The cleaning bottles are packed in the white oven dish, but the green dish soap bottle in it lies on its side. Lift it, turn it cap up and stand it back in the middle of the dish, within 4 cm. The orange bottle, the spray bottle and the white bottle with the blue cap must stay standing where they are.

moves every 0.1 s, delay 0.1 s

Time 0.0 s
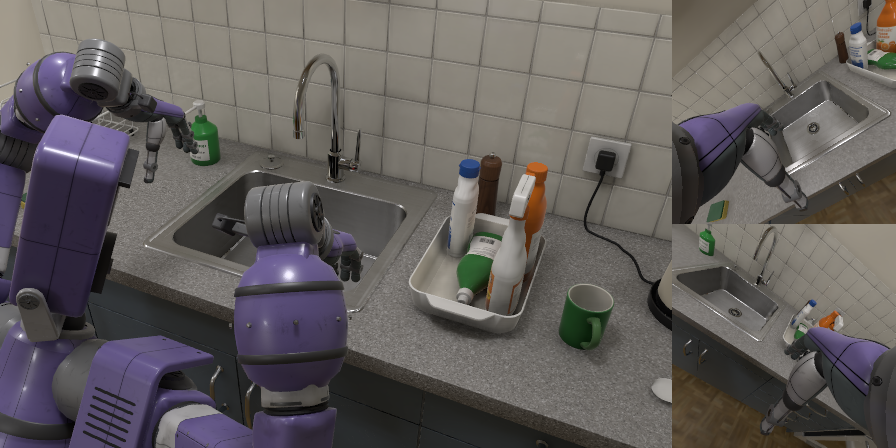C534 R496640414500600500543500590096t515488623i521606624m504606625r487607622e489649345 L430631493500600500457500410096t515512623i521394624m504394625r487393622e360623495

hold
R504503506501503499500t500506501i500494501m500494500r500494500
R511508515503508498500t500511501i500489501m500488500r500488500
R517513522505512496500t500511501i500488501m500488500r500488500
R520515527506515495500t500512500i500488500m500488500r500488500
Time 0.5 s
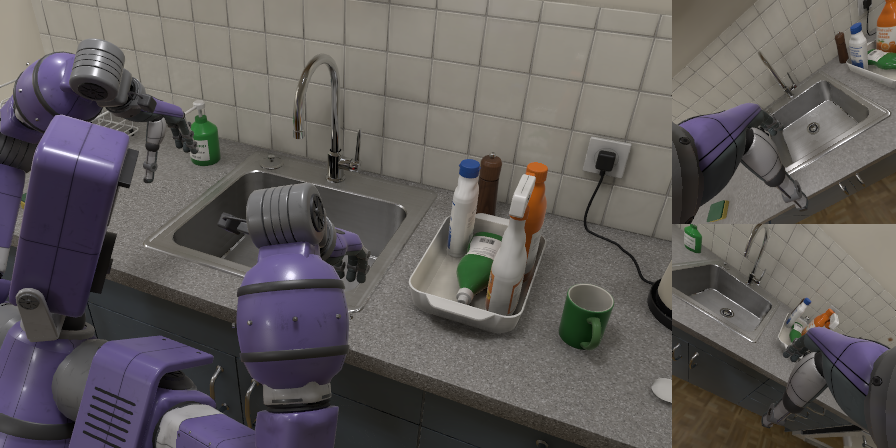C534 R499642419502600503550496587086t515496624i521596626m504597625r488598622e489649346 L430631493500600500457500410096t515512623i521394624m504394625r487393622e360623495

R520515529506516495500t500512500i500489500m500488500r500488500
R520516530506516495500t500512500i500490500m500488500r500488500
R521516530506517495500t500512500i500489500m500488500r500488500
R521515530506517494500t500501500i500499500m500499500r500495500
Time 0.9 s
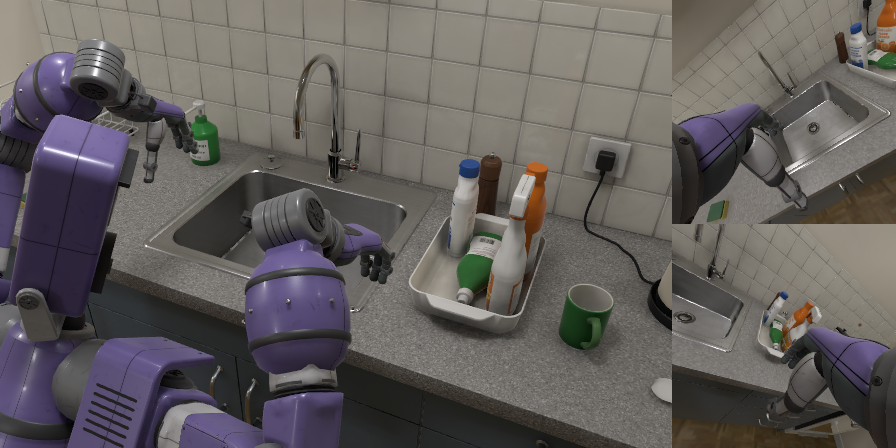C534 R508649432511599510568485571057t515511624i521583626m504582625r488582622e491649348 L430631493500600500457500410096t515512623i521394624m504394625r487393622e360623495

R520515530506516494500t501512499i500493499m500497499r500496500
R520516531507516495500t500501500i500497500m500497500r500497500
R521516531507516495500t500503500i500495500m500495500
R521515531506517495500t500505500i500497500m500499500
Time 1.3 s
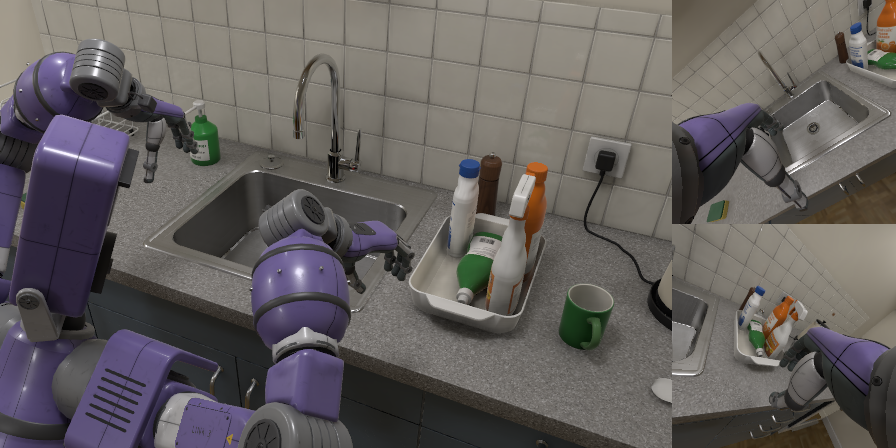C534 R518656445521597514582474551044t515518624i521576625m504577625r488576622e491642353 L430631493500600500457500410096t515512623i521394624m504394625r487393622e360623495

R521515531506517494500t501521496i500489498m500496499
R521515531507516494500t499500500i500501500m500499500
R521516532507516495500t499494501i500503501
R521516531506516495500i500505501
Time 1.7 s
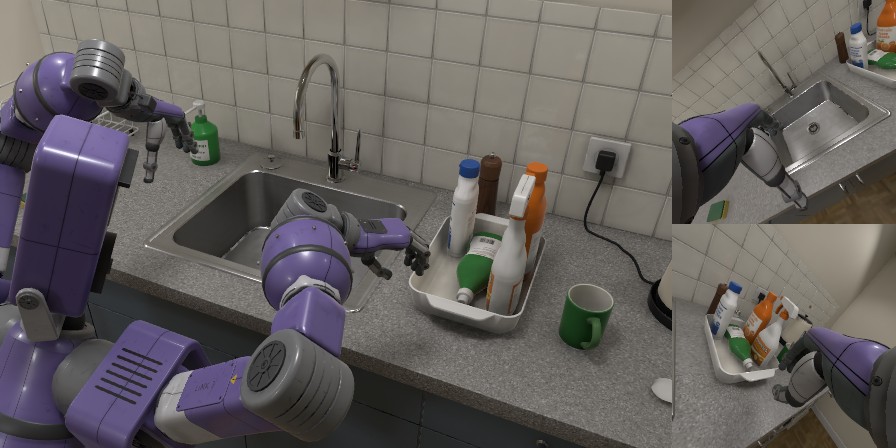C534 R528662459533593516589464527032t515526623i521572625m504575625r488575622e491630366 L430631493500600500457500410096t515512623i521394624m504394625r487393622e360623495

R521516531506516494500e505485550
R521516531507516494500e512497551
R522517531507516495500e516507552
R522518530507517495500e516513552
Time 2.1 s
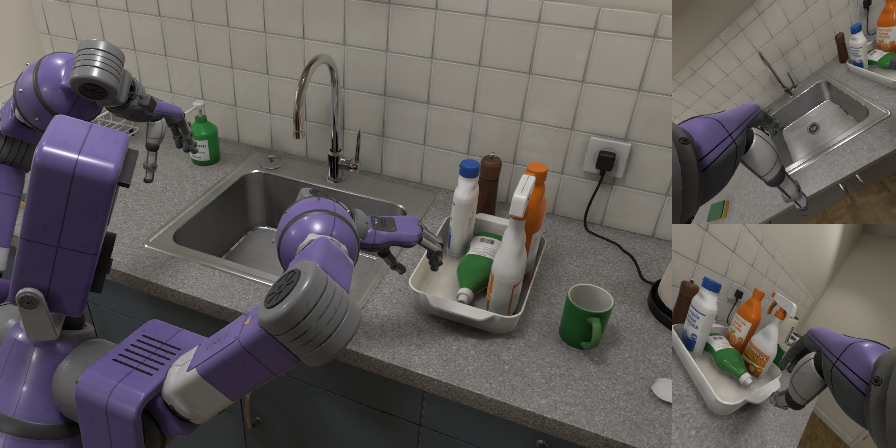C534 R537669472544589515590456501040t515520625i521574626m504575625r488575622e494624387 L430631493500600500457500410096t515512623i521394624m504394625r487393622e360623495

R521519528506516494500e514518550
R522521527506515494500e512522548
R522522523506515495500e510525544
R519522517505513496500e506521536
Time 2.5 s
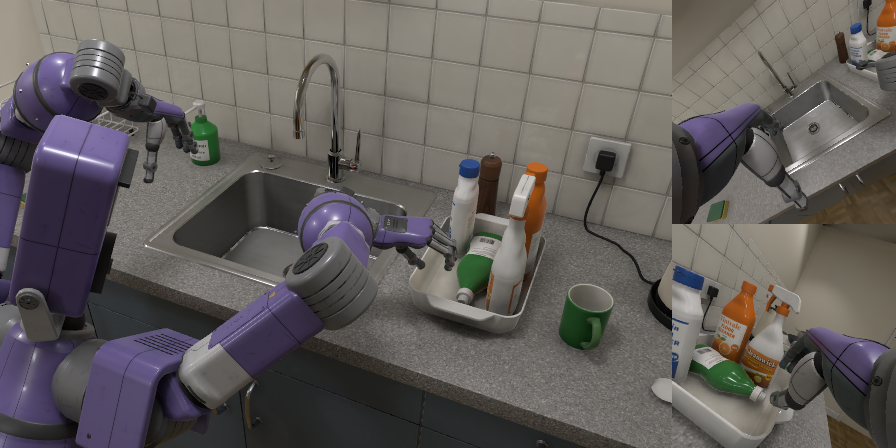C534 R547677484554584510583450475040t515520625i521574626m504575625r488575622e500631410 L430631493500600500457500410096t515512623i521394624m504394625r487393622e360623495

R512516510503509497500
R505506504
hold
hold
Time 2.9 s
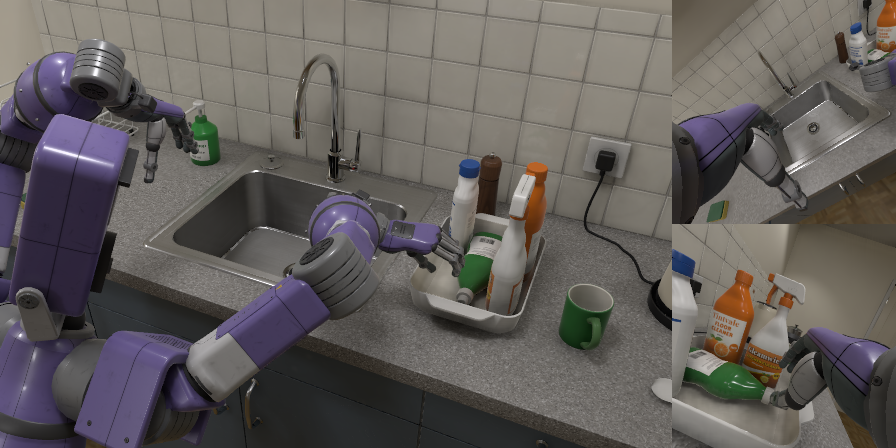C534 R552683488557582507578448464040t515520625i521574626m504575625r488575622e501637421 L430631493500600500457500410096t515512623i521394624m504394625r487393622e360623495

R501502500
R507509501
R514517502501500500500
R518523503e510520503
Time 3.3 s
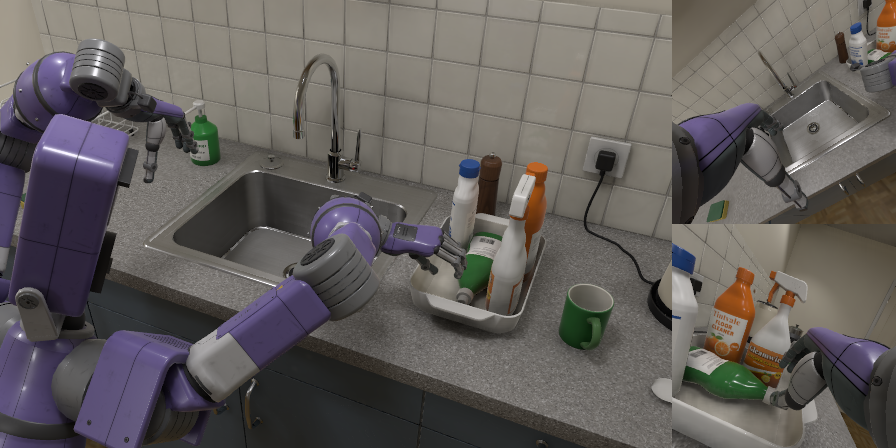C534 R554685488557581507578448464040t515520625i521574626m504575625r488575622e502638421 L430631493500600500457500410096t515512623i521394624m504394625r487393622e360623495

R518525503e511523503
R516522502e507517504
R512516502e504511504
R509513501
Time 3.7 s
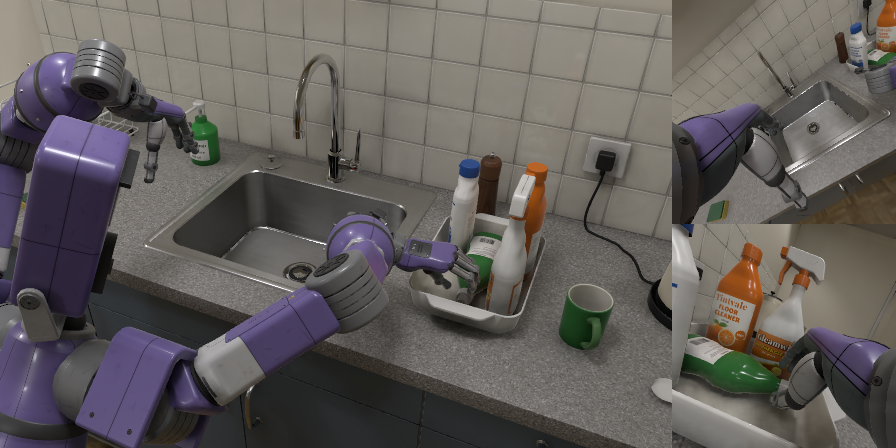C534 R561695490557582508578449464040t515520625i521574626m504575625r488575622e505645423 L430631493500600500457500410096t515512623i521394624m504394625r487393622e360623495

R507510501
R506508501
R504506501
R502503500
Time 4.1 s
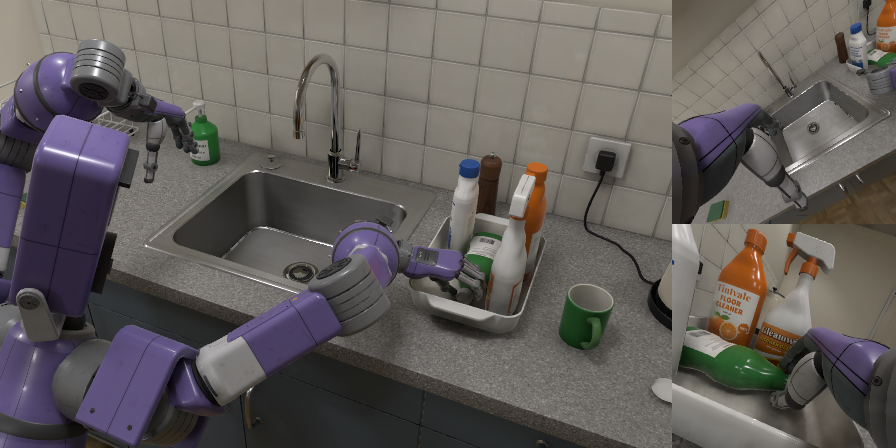C534 R564699490557582508578449464040t515520625i521574626m504575625r488575622e506648425 L430631493500600500457500410096t515512623i521394624m504394625r487393622e360623495

hold
hold
R500500500t500505500i500497500m500498500r500497500
Rt500507500i500494500m500495500r500495500
Rr500495500
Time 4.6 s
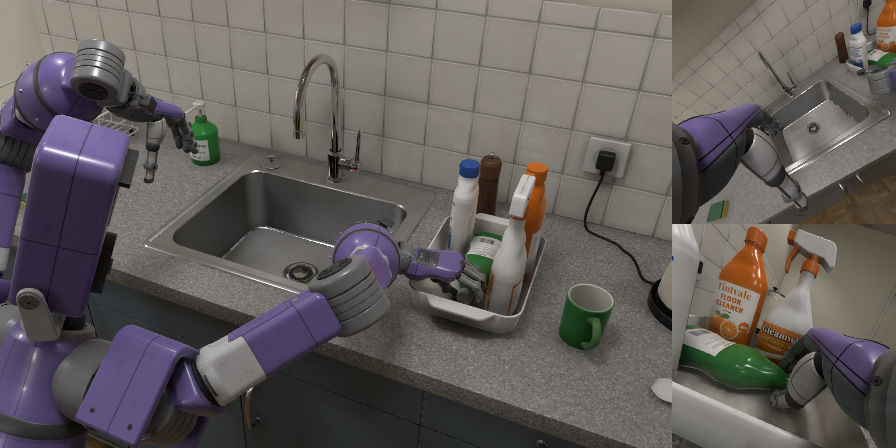C534 R565700490557581508578449464037t515522625i521573626m504574625r488574622e506649425 L430631493500600500457500410096t515512623i521394624m504394625r487393622e360623495

Rt500506500i500494500m500495500r500495500
Rt501500500i500499500m500495500r500495500
Rm500495500r500495500
Rt500502499i500497499m500501500r500494500
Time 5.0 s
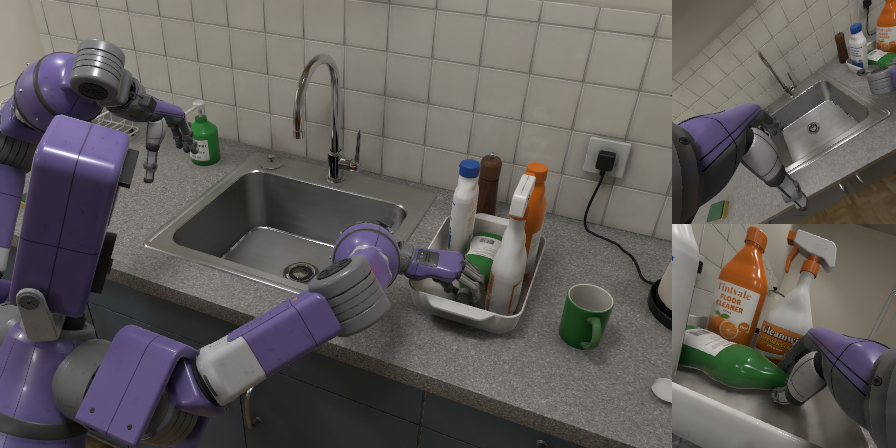C534 R565700490557581508578449463029t515525625i521570626m504568625r488567622e506649425 L430631493500600500457500410096t515512623i521394624m504394625r487393622e360623495

Rt501513497i500492498m500499499
Rt502523494i500487497m500496498
Rt503528491i499484496m500493498
Rm500493498
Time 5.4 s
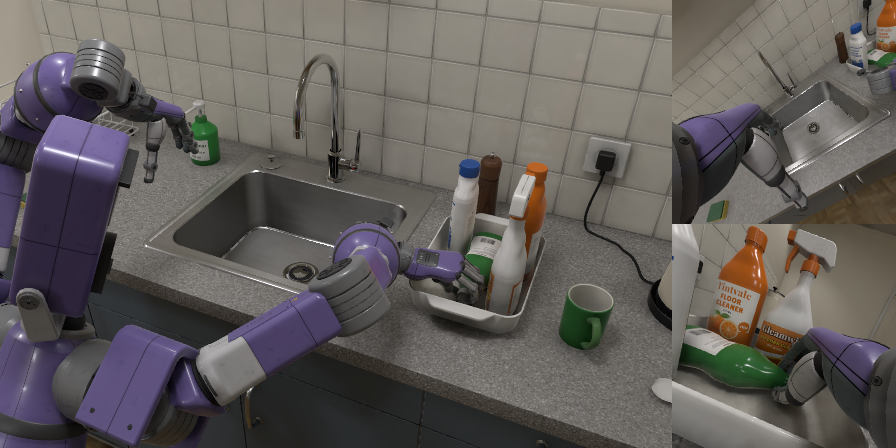C534 R565700490557581508578449464026t515528624i521569626m504568625r487563622e506649425 L430631493500600500457500410096t515512623i521394624m504394625r487393622e360623495

Ri499483495
Rm500492497
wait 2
R500492501495500502500
R501483502490500505500
R501475503486500506500e494494507
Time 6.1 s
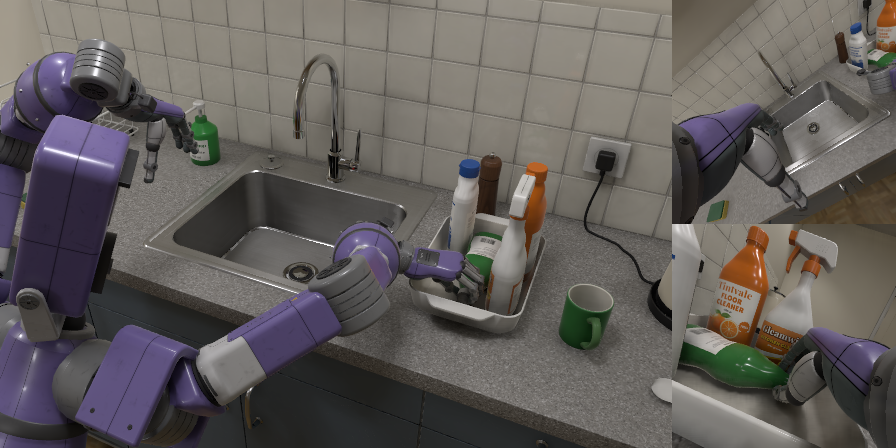C534 R565699490556582506578449465025t515528624i521569626m504568625r487562622e506648425 L430631493500600500457500410096t515512623i521394624m504394625r487393622e360623495

R500471502484500507500e494496509
R500471502483500508500e493498513
R501472503483499507500e492499516
R501474503481498504500e489498518
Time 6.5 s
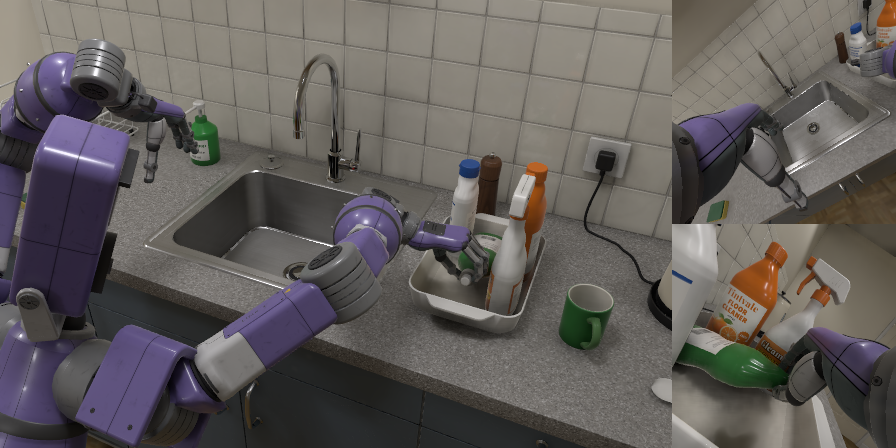C534 R565687490547587486584451477025t515528624i521569626m504568625r488562622e503646430 L430631493500600500457500410096t515512623i521394624m504394625r487393622e360623495

R500475502481498502500e489499518
R499477502481496500500e494503513
R499480502482494498500t502524491e499506507
R499483502483493496500e500504502
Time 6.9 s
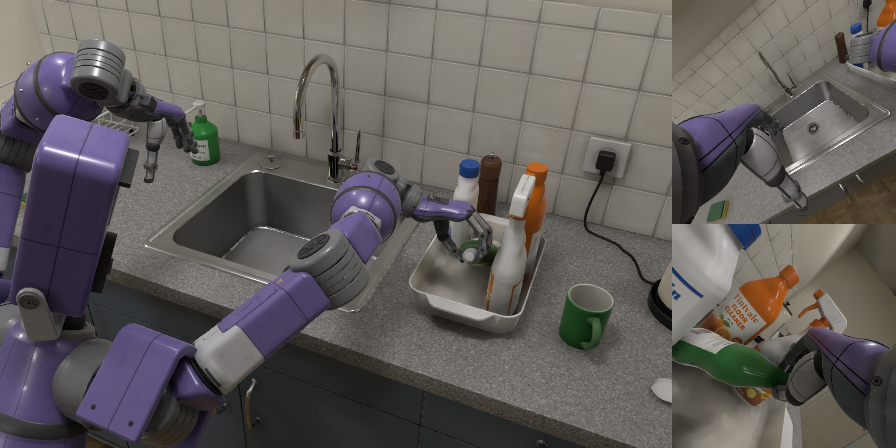C534 R565677491544582464587451494025t515529624i521568626m504568625r488562622e499647437 L430631493500600500457500410096t515512623i521394624m504394625r487393622e360623495

R499485502483492495500
R499486503484490495500
R499487504485489495500
R500489505485489495500
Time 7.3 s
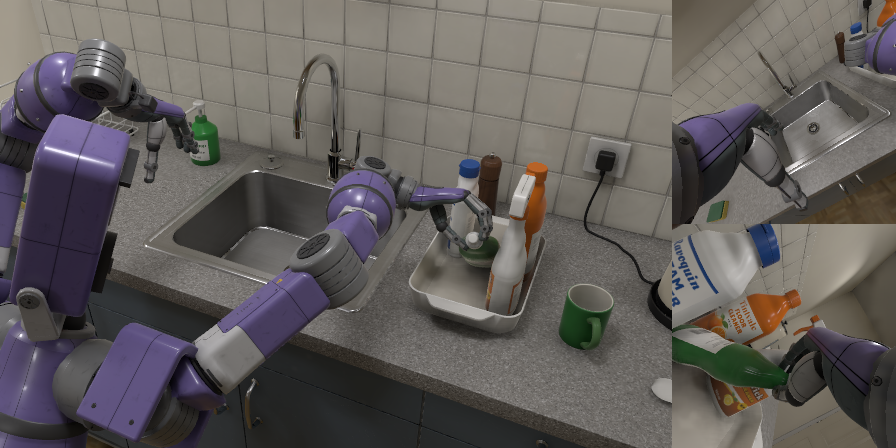C534 R565670491554568451583447518024t515529624i521568626m504568625r488562622e499646437 L430631493500600500457500410096t515512623i521394624m504394625r487393622e360623495

R500490507486488495500
R500491508486487495500
R501491508486487496500
R502492509487487497500t501524492m501492497e504498491
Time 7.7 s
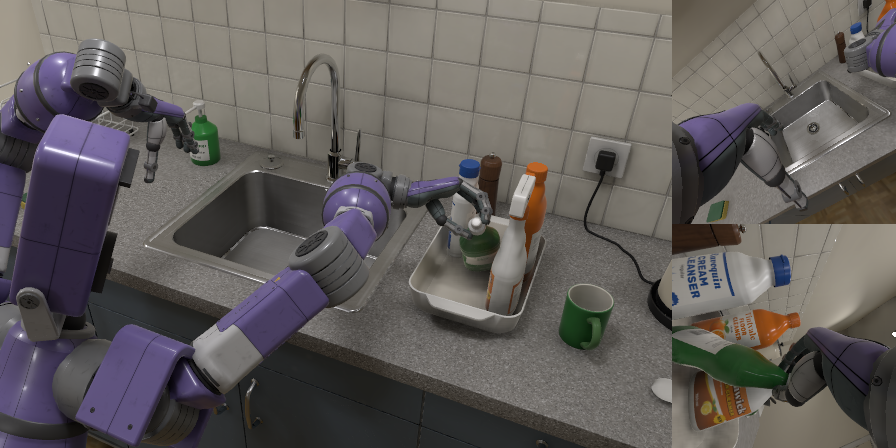C534 R566665494568552448573448544024t515529624i521568626m504568625r488562622e499643434 L430631493500600500457500410096t515512623i521394624m504394625r487393622e360623495

R502493509487487497500
R502494510487486497500
R502494510488486498500
R502494509488486499500
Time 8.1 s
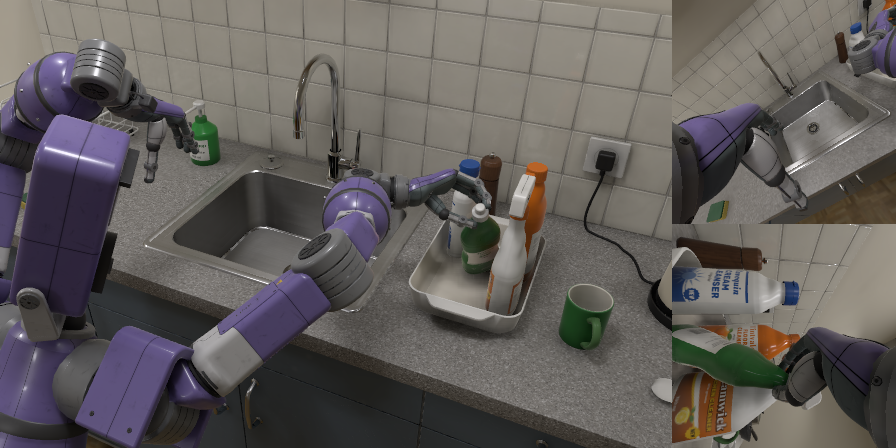C534 R567662499580539454560457568024t515529624i521568626m504568625r488562622e500642431 L430631493500600500457500410096t515512623i521394624m504394625r487393622e360623495

R503492508488485500500
R502490508489484501500
R502489507490484502500r500496499
R501488507490484503500
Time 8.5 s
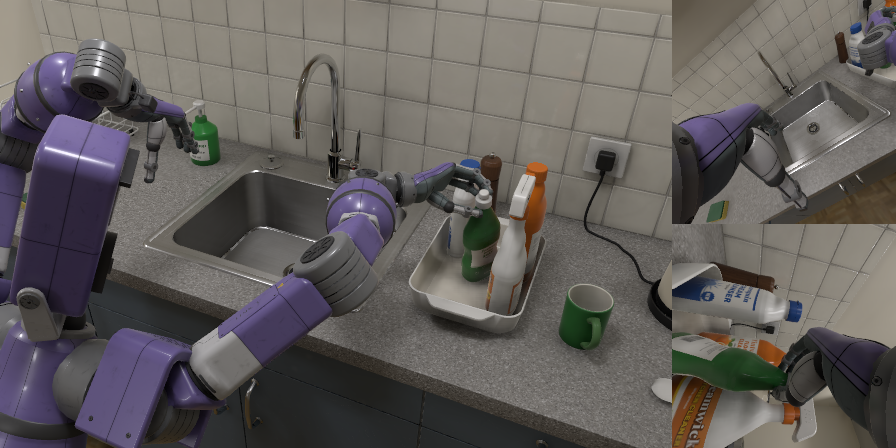C534 R569659503589532467542471586024t514528624i521566625m505568625r488563622e501639425 L430631493500600500457500410096t515512623i521394624m504394625r487393622e360623495

R502488506490485504500
R501489504490485504500i500486496r500499499
R500491503491485504500e498491487
R499494502492486503500e484475495
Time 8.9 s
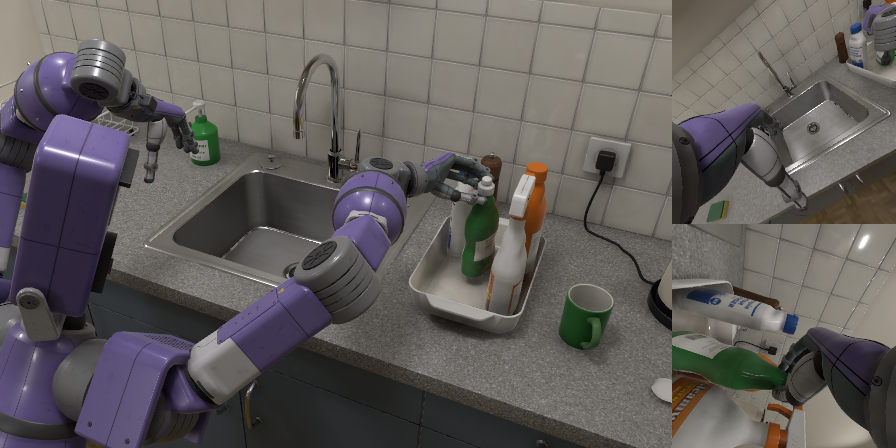C534 R570654506593533483522488597024t515528624i521567625m505567625r487561622e502637418 L430631493500600500457500410096t515512623i521394624m504394625r487393622e360623495

R499495500494489502500r501497499e471464503
R500494497497495501500e477475504
Re491491502
R501499499500500501500
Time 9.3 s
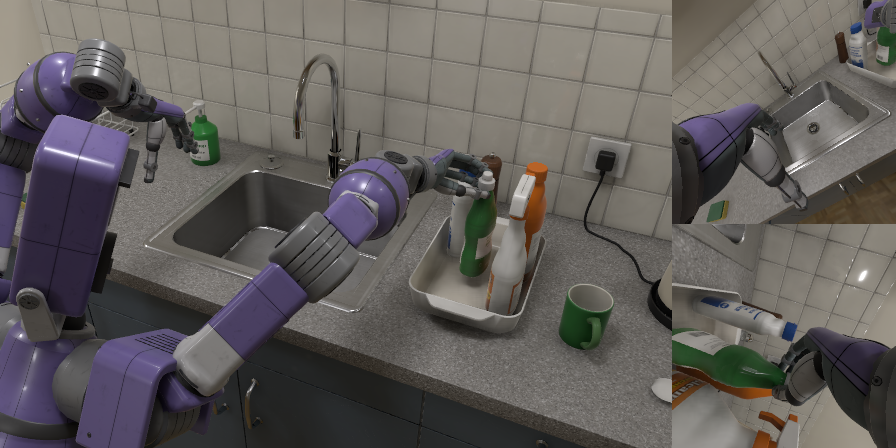C534 R570652507594535495506498600023t515529624i522567626m505567625r488560621e494626418 L430631493500600500457500410096t515512623i521394624m504394625r487393622e360623495

hold
hold
hold
hold
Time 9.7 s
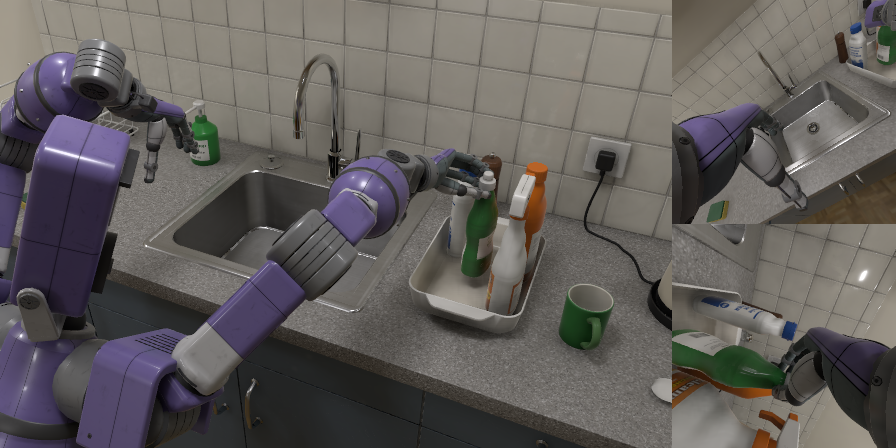C534 R570652507593536495506498600023t516529624i522567626m505567625r488560621e493626418 L430631493500600500457500410096t515512623i521394624m504394625r487393622e360623495

hold
hold
hold
R499503499499500500500
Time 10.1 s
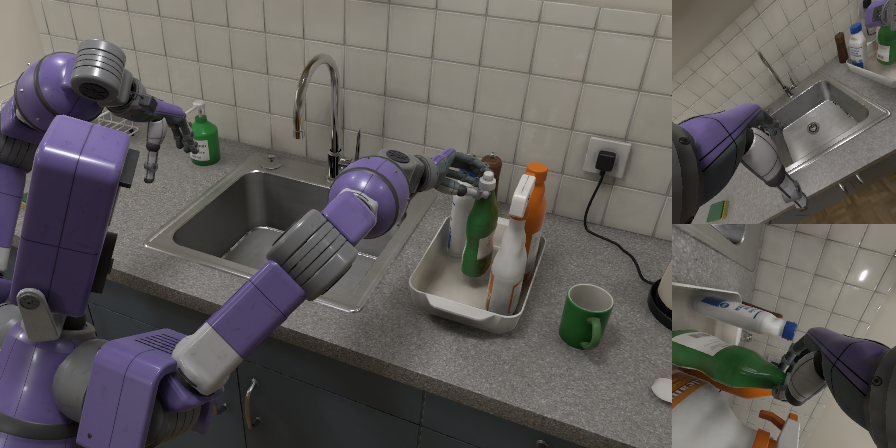C534 R570652507593536495506498600023t516529624i522567626m505567625r488560621e493626418 L430631493500600500457500410096t515512623i521394624m504394625r487393622e360623495

R500508498498500500500t500524492m500492497r500499500
R500510498498500500500
R499509499
R499507500e506505498
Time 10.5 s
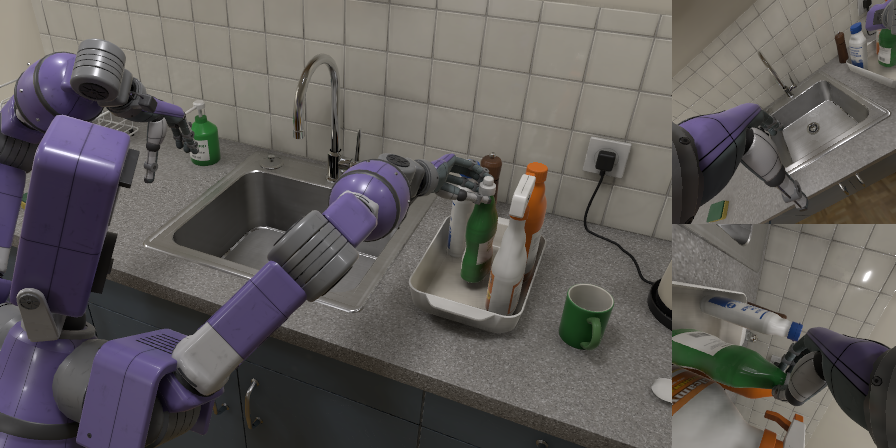C534 R570656506593536494506500600023t516529624i522567626m505567625r488561621e494626418 L430631493500600500457500410096t515512623i521394624m504394625r487393622e360623495

R499506500e507507497
R500504499e504504498
R499503500e502502500
R499500500r499500500
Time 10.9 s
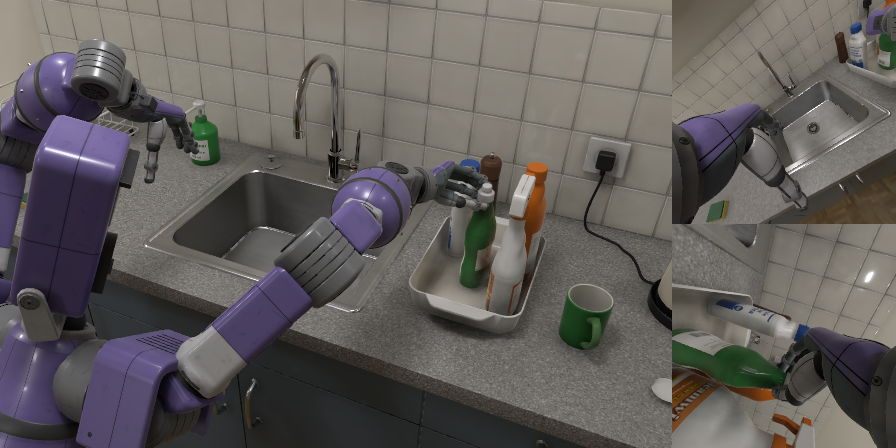C534 R570659506593536494506500600023t516529624i522567626m505567625r488560621e496628417 L430631493500600500457500410096t515512623i521394624m504394625r487393622e360623495

hold
hold
hold
R500500500t499512497i499492498m500496499
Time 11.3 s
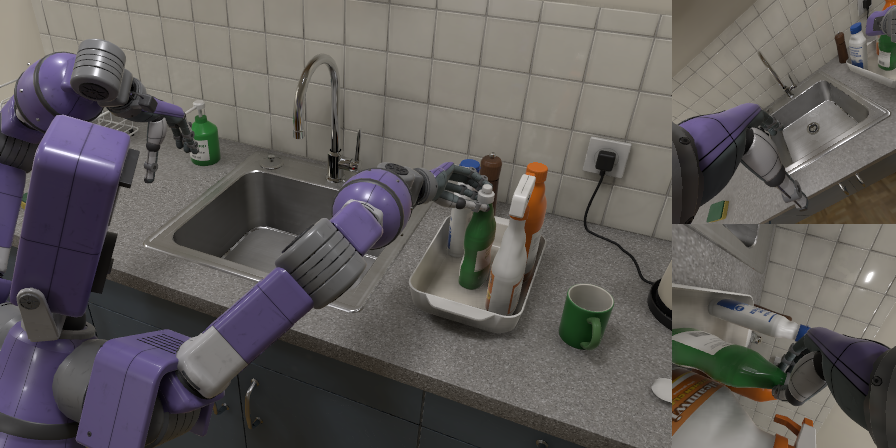C534 R570659506593536494506500600023t516529624i522567626m505567625r487561621e496628417 L430631493500600500457500410096t515512623i521394624m504394625r487393622e360623495

Rt500499500i500499500m500499500
Ri500501500m500501500r500501500
Rt500499500i500502500m500502500r500502500
Rt500499500i500502500m500503500r500503500
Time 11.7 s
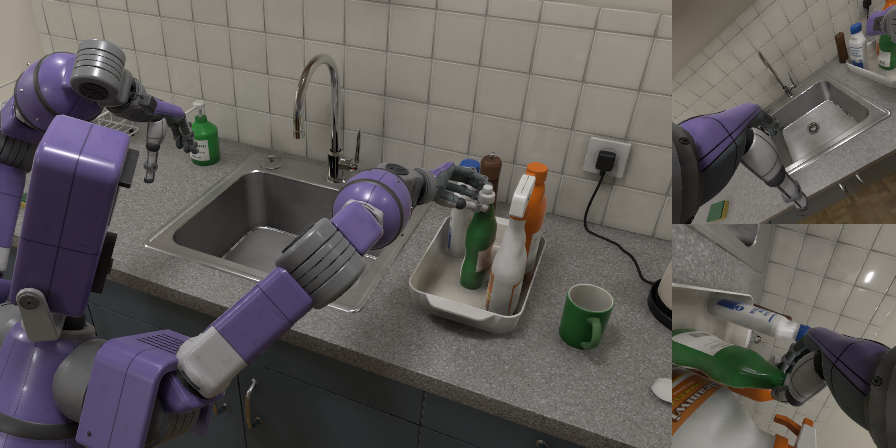C534 R570659506593536494506500600026t516527625i521568626m505568625r487561621e496628417 L430631493500600500457500410096t515512623i521394624m504394625r487393622e360623495

R499501500499500501500t500498500i500503500m500503500r500504500
Rt500491500i500507500m500508500r500511500
R500500499500500500500t500488500i500509500m500511500r500515500
Rm500507500
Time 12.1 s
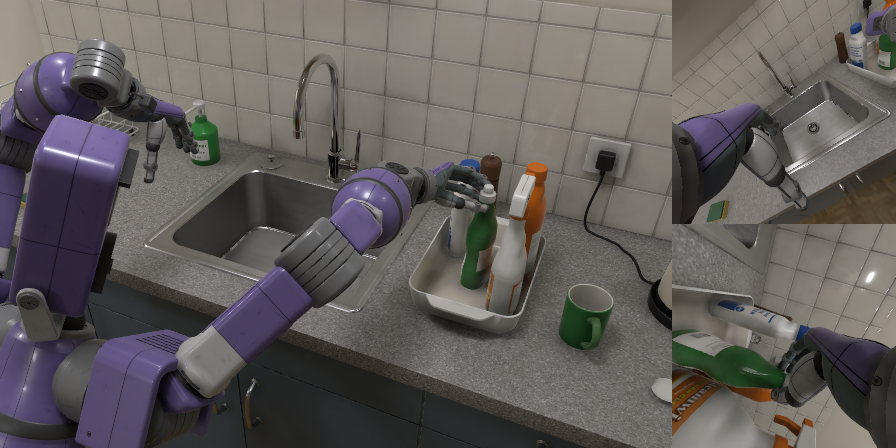C534 R570659506593536494506501600034t516524625i521572626m505573625r487567622e496628418 L430631493500600500457500410096t515512623i521394624m504394625r487393622e360623495

Rm499502500r501507500
hold
hold
R497499500
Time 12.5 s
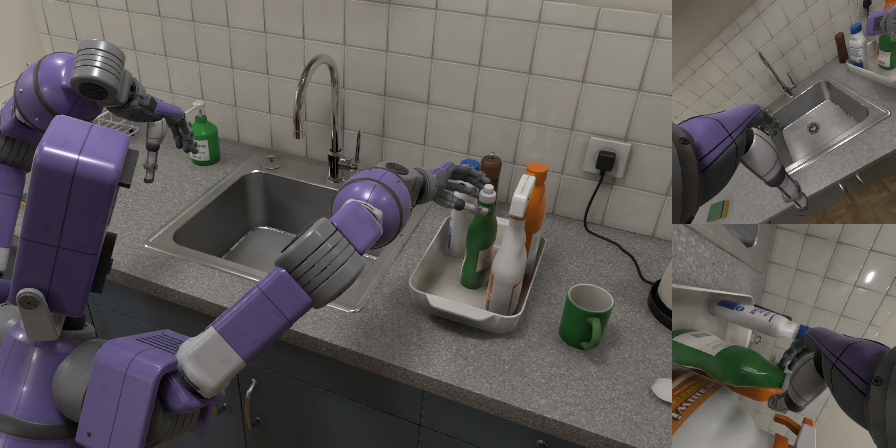C534 R570659506593536494506501600050t515514625i521579626m504580625r488580622e496628417 L430631493500600500457500410096t515512623i521394624m504394625r487393622e360623495

R492497501e500499497
R486494501e501499495
R481491501e499497494
R475487500e498495492
